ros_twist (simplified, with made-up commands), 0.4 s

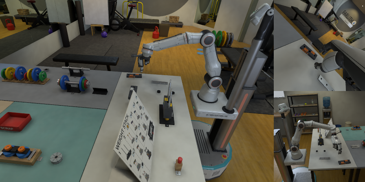R 649 -110 135, -2 -10 -100, 23 -97 9, 65, tips 25 54 177, 30 140 178, 6 140 178, -14 53 83, -30 54 77. Base. Camera 580 1229 807, 6 -83 -56, -100 -9 3

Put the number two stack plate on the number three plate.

twist: {linear: {x: 0.054, y: -0.157, z: -0.094}, angular: {x: -0.02, y: -0.02, z: -0.37}}
gripper: {position: 0.064}
thumb: {thumb_x: 0.000, thumb_y: 0.000, thumb_z: 0.000}
index: {index_x: 0.000, index_y: 0.000, index_z: 0.000}
middle: {middle_x: 0.000, middle_y: 0.000, middle_z: 0.000}
ring: {ring_x: 0.000, ring_y: 0.000, ring_z: 0.000}
little: {little_x: 0.000, little_y: 0.000, little_z: 0.000}
cmd_vel: {linear: {x: 0.000, y: 0.000}, angular: {z: 0.000}}
